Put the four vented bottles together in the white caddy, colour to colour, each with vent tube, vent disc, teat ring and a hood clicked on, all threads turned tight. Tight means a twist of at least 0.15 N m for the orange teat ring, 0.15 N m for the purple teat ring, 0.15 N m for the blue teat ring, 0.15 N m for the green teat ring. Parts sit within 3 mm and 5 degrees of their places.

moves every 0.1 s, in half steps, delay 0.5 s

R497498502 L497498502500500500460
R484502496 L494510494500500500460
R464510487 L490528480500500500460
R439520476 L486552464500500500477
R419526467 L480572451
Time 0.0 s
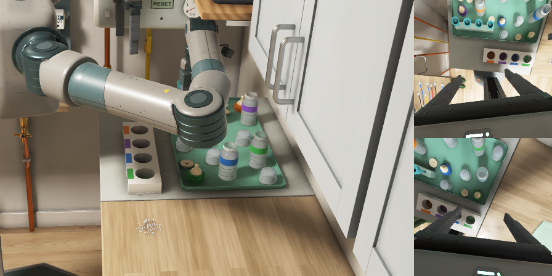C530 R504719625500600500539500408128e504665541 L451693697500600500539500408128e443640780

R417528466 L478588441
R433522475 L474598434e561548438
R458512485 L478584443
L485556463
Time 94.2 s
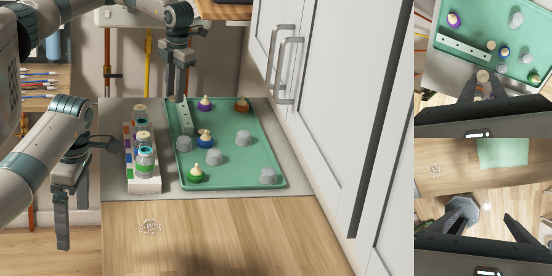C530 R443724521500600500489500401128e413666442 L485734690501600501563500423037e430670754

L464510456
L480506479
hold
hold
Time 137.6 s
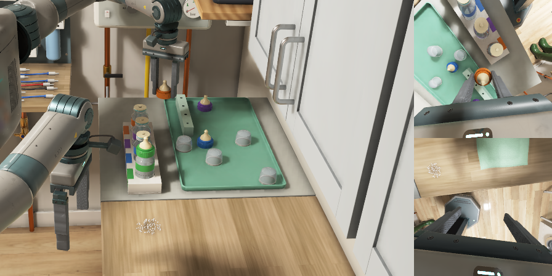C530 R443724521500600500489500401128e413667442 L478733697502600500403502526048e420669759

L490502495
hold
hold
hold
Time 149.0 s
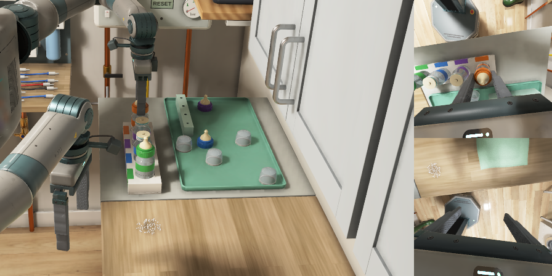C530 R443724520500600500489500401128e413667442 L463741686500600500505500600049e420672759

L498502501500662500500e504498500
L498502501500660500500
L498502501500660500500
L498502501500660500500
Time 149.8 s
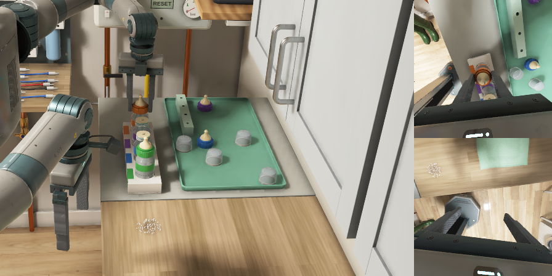C530 R443724520500600500489500401128e413667442 L463741686500600500600500493049e419672759

L498502501500662500500
L498502501500662500500
L498502501500660500500
L498502501499628498500
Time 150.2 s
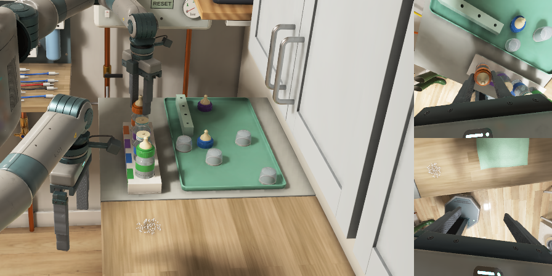C530 R443724520500600500489500401128e413667442 L463741686500600499561500421049e419672759

L497502499499582498500
hold
hold
hold
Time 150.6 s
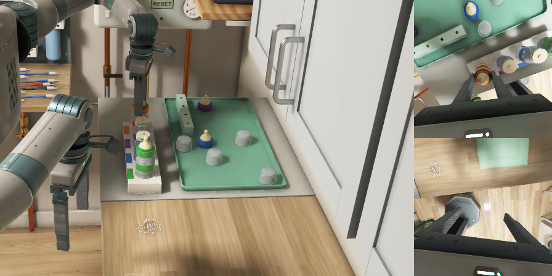C530 R443724520500600500489500401128e413667442 L463741686500600500471500404049e420672759

L500502500500502500500
hold
hold
L497498499
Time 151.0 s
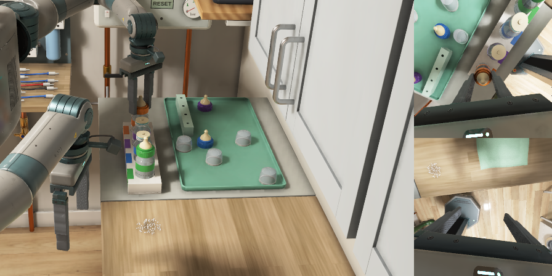C530 R443724521500600500489500401128e413667442 L463741686500600500433500426049e419672759

hold
hold
hold
hold
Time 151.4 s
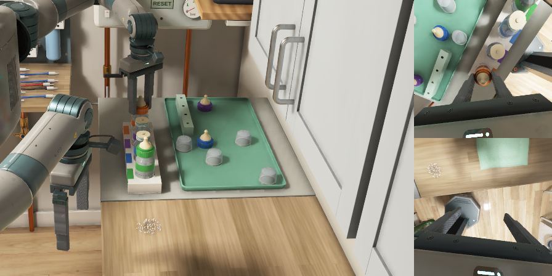C530 R443724520500600500489500401128e413667442 L463741686500600500431500428049e419672759

L498498501500500500510
L498498501500500500509
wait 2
L499498498500476500500
L499498498500434500500
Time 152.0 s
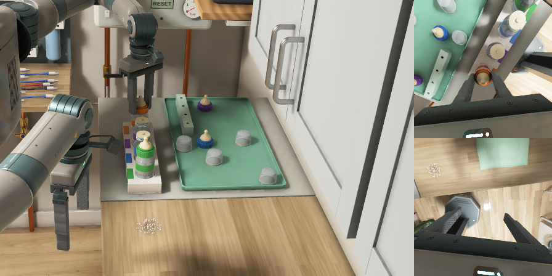C530 R443724521500600500489500401128e413667442 L463741686500600500431500428049e419672759

L499498498500392500500
L497498499500364500500
L497498499500352500500
L497498499500346500500
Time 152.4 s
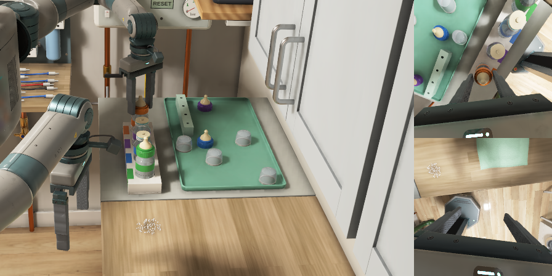C530 R443724521500600500489500401128e413667442 L463741686500600500431500428058e419672759

L497498499500344500500
L497500499500344500500e504498500
L497498499500342500500
L499498498500342500500
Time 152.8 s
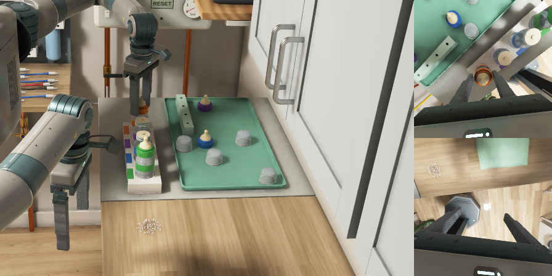C530 R443724521500600500489500401128e413667442 L463741686500600500477500403058e419672759

L497498499498342501500
L497498499498344501500
L498500501500344500500
L498498501500344500500e503496501
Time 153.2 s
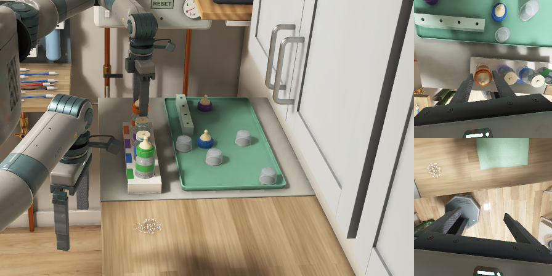C530 R443724521500600500489500401128e413667442 L463741686500600500555500417058e420672759

L500498500500342500500
L499498498500342500500
L497498499500342500500
L497498499500372500500
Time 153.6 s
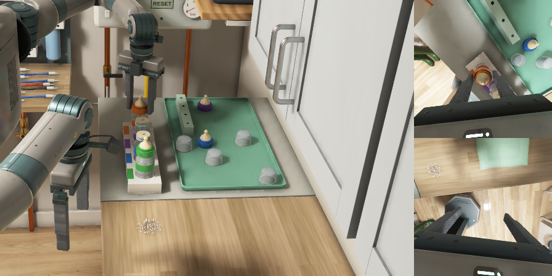C530 R443724520500600500489500401128e413667442 L463741686500600500597500474058e419673759

L497498499500416500500
hold
hold
hold
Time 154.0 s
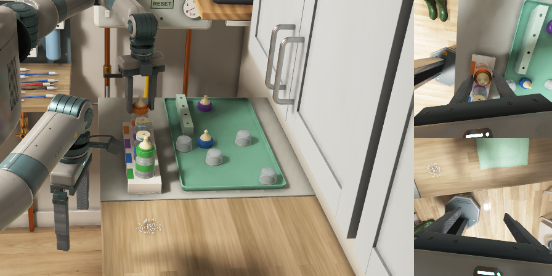C530 R443724521500600500489500401128e413667442 L463741686500600500585500553058e419672759

hold
L497498499500500500460
L497498499500500500460
L497500499500500500460
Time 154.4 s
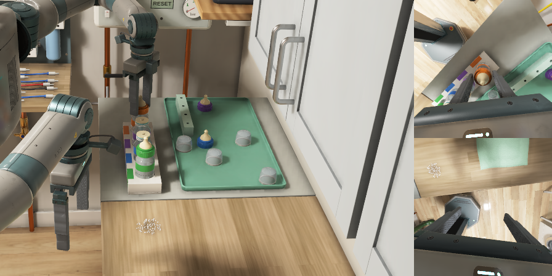C530 R443724521500600500489500401128e413667442 L463741686500600500544500590058e419673759

L498500501500500500490
L498500501500500500490
L497502499500528500490
L497504499502570499500
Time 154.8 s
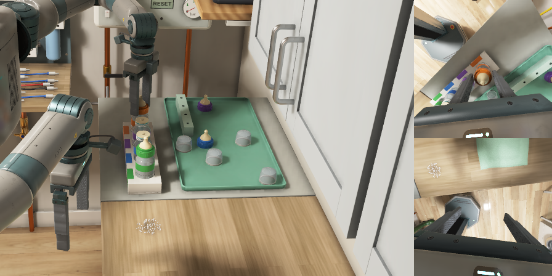C530 R443724521500600500489500401128e413667442 L463741686500600500542500591049e419673759

L495508499501612497500
L495512499500636500500e504498500
L495516499500648500500
L493520500500650500500
L493520500500640500500
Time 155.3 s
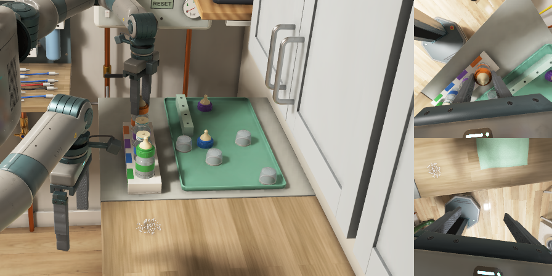C530 R443724520500600500489500401128e413667442 L463741686500600500551500586049e420673759

L493520500500622500500
L493520500499606503500
L493518500499594503500
L493518500499590503500
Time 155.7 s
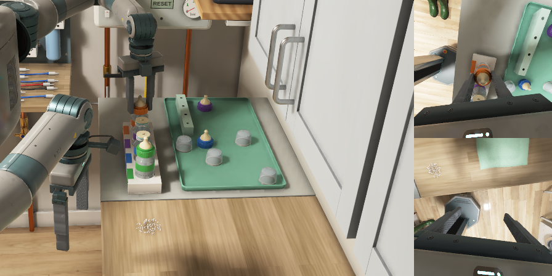C530 R443724520500600500489500401128e413667442 L463741686501600500595499530049e420672759

L493516500501588502500
L493516500501588502500
L493516500501588502500
L494516501501588502500e504498500
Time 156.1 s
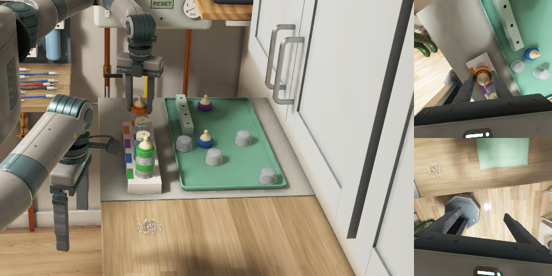C530 R443724520500600500489500401128e413667442 L463742686501600500596499471049e419673759

L494516501501588502500
L498498501500482500500
hold
hold
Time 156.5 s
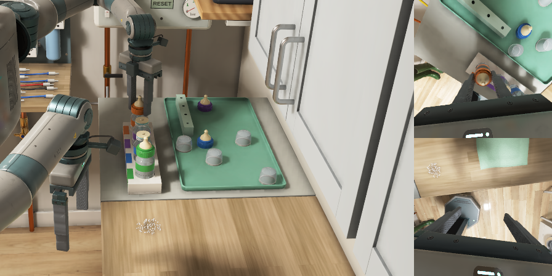C530 R443724520500600500489500401128e413667442 L463742686501600500577499436049e419673759

hold
hold
hold
hold
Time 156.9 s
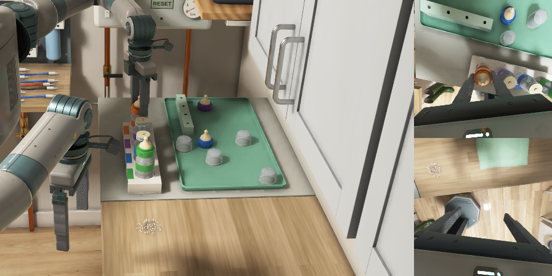C530 R443724520500600500489500401128e413667442 L463742686501600501560500420049e419672759

L497498499500500500513
hold
hold
hold
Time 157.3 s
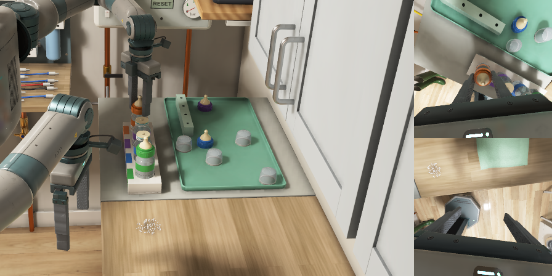C530 R443724521500600500489500401128e413667442 L463742686501600500571500429049e419672759

L500494500
L498472501500498500500
L498444501500492500500
L506418510498476501500
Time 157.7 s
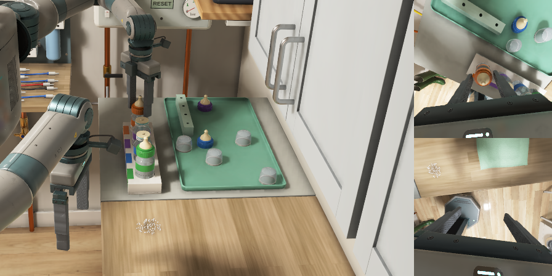C530 R443724521500600500489500401128e413667442 L463742686501600500571499429062e419672759

L515406521498456501500
L535418547498438501500
L556440569500426500500
L574474593500416500500
L586502609500410500500
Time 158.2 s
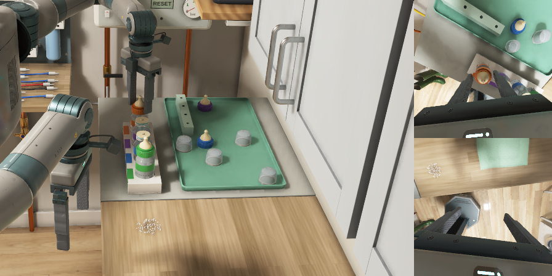C530 R443724521500600500489500401128e413667442 L463736686501600500573499432062e419671759

L593526617500404500500
L595540620500402500500
L595552620502400499500
L594560618502400499500
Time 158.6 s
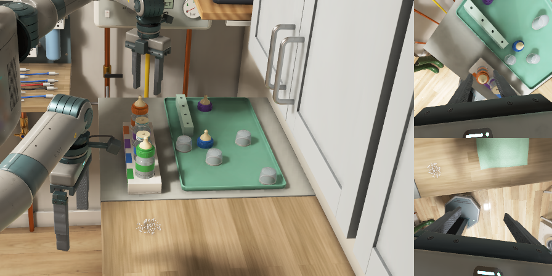C530 R443724520500600500489500401128e413667442 L469726693500600499590499456062e417669760

L593566617503400498500
L591570613502402499500
L590572611503404498500
L585570607502406499500
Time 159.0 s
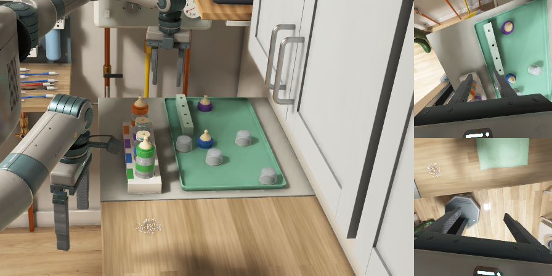C530 R443724521500600500489500401128e413667442 L485730712500600498599501512062e415670761

L578562595503416498500
L567552584503428498500
L546534557503450498500e535510484
L526518531e520500490
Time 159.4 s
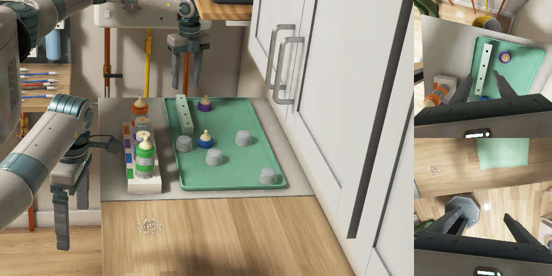C530 R443724521500600500489500401128e413667442 L497739728499600498584501554062e417672760

hold
hold
hold
hold
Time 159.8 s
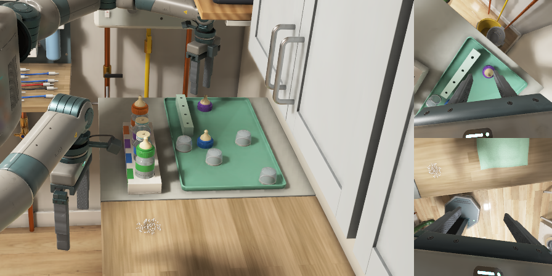C530 R443724521500600500489500401128e413667442 L510750743500600499550501587062e426676756

L508514493500502500500
L512530488500506500500
L513552487
L508566490
